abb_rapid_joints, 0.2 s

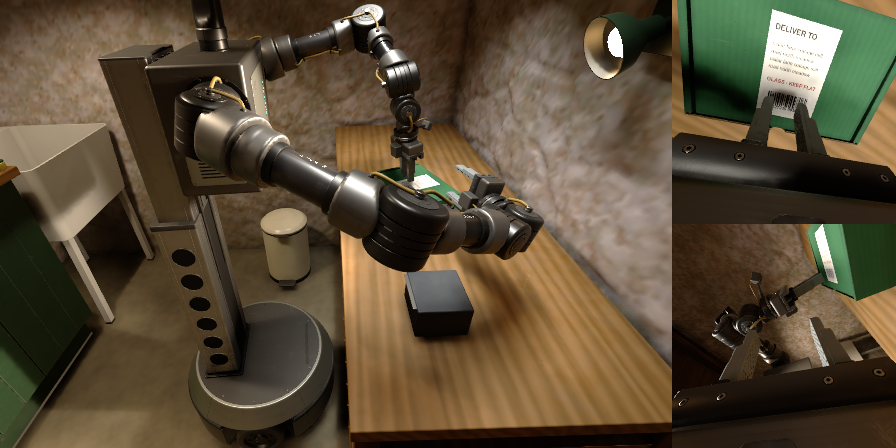R joints 74 39 -97 68 2 71 -9, 595 -145 199, -20 98 -1, -17 -5 -98, 60. L joints 106 6 -118 97 -64 5 16, 540 80 111, 13 4 -99, 28 -96 0, 26. Torso joints 719. Base. Camera 247 -874 598, 6 82 -56, 100 -9 -2
T_ROB_R: MoveAbsJ [73.7,38.6,-97.0,68.2,2.1,71.1,-9.4], vmax, fine, tool0;
T_ROB_R: g_MoveTo 60.4;
T_ROB_L: MoveAbsJ [105.9,6.4,-118.3,97.1,-63.9,4.8,15.7], vmax, fine, tool0;
T_ROB_L: g_MoveTo 26.3;
Set_torso [718.6];
Set_base [0.0,0.0,0.0];

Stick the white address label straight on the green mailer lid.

T_ROB_R: MoveAbsJ [73.8,38.5,-97.1,68.2,2.0,70.9,-9.4], vmax, fine, tool0;
T_ROB_L: MoveAbsJ [110.0,15.7,-116.6,108.8,-64.5,2.2,17.5], vmax, fine, tool0;
T_ROB_L: g_MoveTo 43.3;
